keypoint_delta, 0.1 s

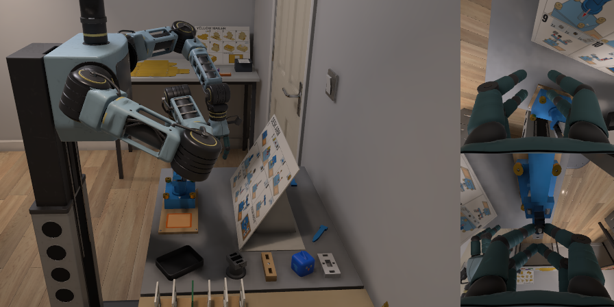R -152 558 1222, -6 88 47, -99 -2 -10, 8, tips 18 -9 130, 19 15 130, -19 5 129, -19 -5 129. L -33 642 1344, 0 100 0, 41 0 -91, 31, tips 18 24 131, 19 -24 131, -19 -24 131, -19 24 131. Base. Camera 1572, 1 43 90, 100 -2 0

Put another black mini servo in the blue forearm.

R498505500495499501511499503t500515493i500476488m500478487r500521487 L500500499498500504502500496t500499500i500500500m500500500r500499500 B500500500
